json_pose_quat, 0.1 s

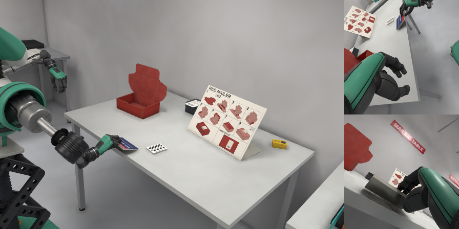R 462 -325 43, 89 -11 -43, 43 -5 90, 2, tips 14 37 123, 22 54 125, 3 54 125, -10 41 57, -22 41 52. L 483 221 179, -1 0 -100, -18 98 0, 26, tips 15 -26 124, 24 -67 125, 6 -67 126, -10 -40 66, -21 -39 60. Base. Camera -465 -1369 858, 73 55 -42, 62 -78 6
{"right": {"position": [0.462, -0.325, 0.043], "rotation": [0.398, 0.634, 0.561, 0.354], "gripper": 0.002, "thumb": [0.014, 0.037, 0.123], "index": [0.022, 0.054, 0.125], "middle": [0.003, 0.054, 0.125], "ring": [-0.010, 0.041, 0.057], "little": [-0.022, 0.041, 0.052]}, "left": {"position": [0.483, 0.221, 0.179], "rotation": [0.006, 0.089, -0.996, -0.001], "gripper": 0.026, "thumb": [0.015, -0.026, 0.124], "index": [0.024, -0.067, 0.125], "middle": [0.006, -0.067, 0.126], "ring": [-0.010, -0.040, 0.066], "little": [-0.021, -0.039, 0.060]}, "base": [0.000, 0.000, 0.000]}

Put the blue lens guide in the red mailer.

{"right": {"position": [0.477, -0.326, 0.069], "rotation": [0.364, 0.654, 0.579, 0.323], "gripper": 0.000, "thumb": [0.019, 0.064, 0.110], "index": [0.020, 0.040, 0.119], "middle": [0.005, 0.041, 0.117], "ring": [-0.011, 0.042, 0.056], "little": [-0.022, 0.042, 0.051]}, "left": {"index": [0.024, -0.066, 0.125], "middle": [0.006, -0.066, 0.125], "ring": [-0.010, -0.040, 0.067], "little": [-0.021, -0.039, 0.059]}}
